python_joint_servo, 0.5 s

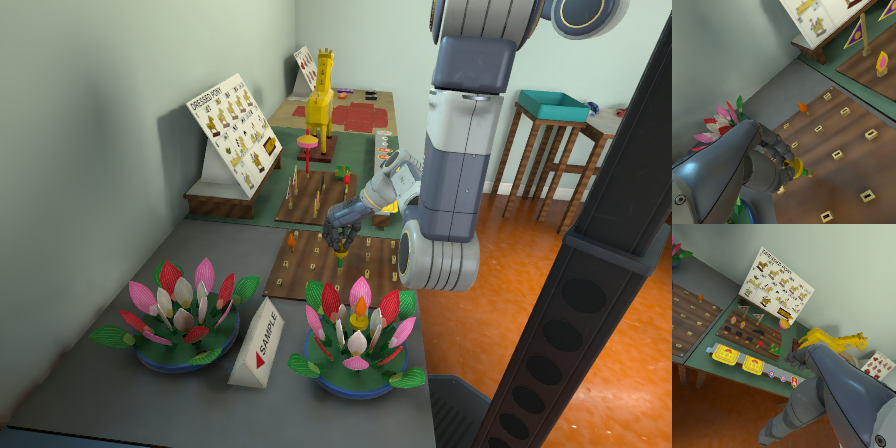R joints 0 105 98 110 -74 -103 -133, 362 -401 400, 0 0 -100, 91 42 0, 96, tips 15 -12 123, 21 106 124, 4 106 125, -13 107 122, -28 104 102. L joints -60 -10 14 94 -35 -82 89, 349 108 92, 1 0 -100, -78 -62 -1, 5, tips 15 -37 125, 24 -57 126, 7 -57 125, -10 -41 60, -21 -40 54. Torso joints 706. Base. Camera -132 666 604, 57 -63 -53, -72 -69 5
right.servo_j([-0.004, 1.830, 1.718, 1.923, -1.293, -1.792, -2.315])
right.gripper.move(0.096)
right.move_thumb(0.015, -0.012, 0.123)
right.move_index(0.021, 0.106, 0.124)
right.move_middle(0.004, 0.106, 0.125)
right.move_ring(-0.013, 0.107, 0.122)
right.move_little(-0.028, 0.104, 0.102)
left.servo_j([-1.051, -0.169, 0.237, 1.641, -0.618, -1.438, 1.560])
left.gripper.move(0.005)
left.move_thumb(0.015, -0.037, 0.125)
left.move_index(0.024, -0.057, 0.126)
left.move_middle(0.007, -0.057, 0.125)
left.move_ring(-0.010, -0.041, 0.060)
left.move_little(-0.021, -0.040, 0.054)
torso.move(0.706)
base.move(0.000, 0.000, 0.000)

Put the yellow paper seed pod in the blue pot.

left.servo_j([-1.054, -0.147, 0.362, 1.783, -0.585, -1.499, 1.360])
left.gripper.move(0.000)
left.move_thumb(0.016, -0.043, 0.123)
left.move_index(0.023, -0.053, 0.125)
left.move_middle(0.006, -0.054, 0.124)
left.move_little(-0.021, -0.041, 0.053)
